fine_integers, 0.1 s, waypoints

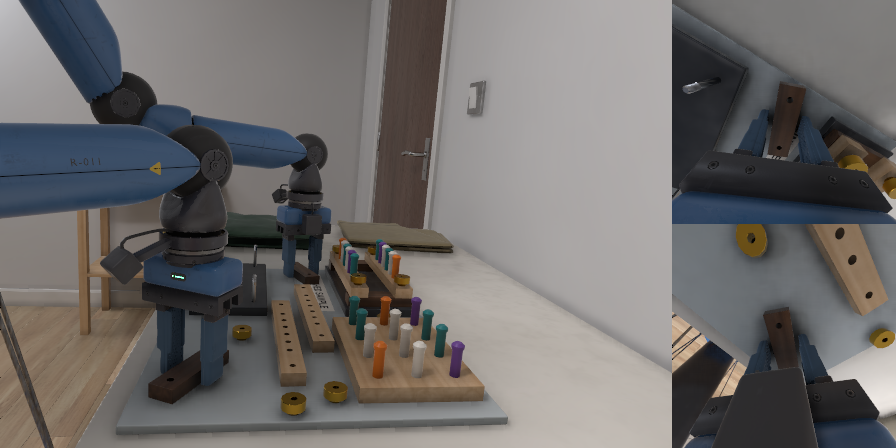R 315 -126 806, 0 0 -100, 71 -71 0, 42. L 574 213 806, 0 0 -100, 100 6 0, 42. Base. Camera 232 -641 1067, 43 89 -18, 90 -42 7
31506,-12642,80650,29013,12005,6,4195,57413,21284,80590,21541,22845,65,4239,0,0,0

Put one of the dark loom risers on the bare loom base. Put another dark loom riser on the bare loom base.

31509,-12630,80705,29013,12004,5,195,57428,21286,80567,21566,22881,-19,239,27,-52,-1
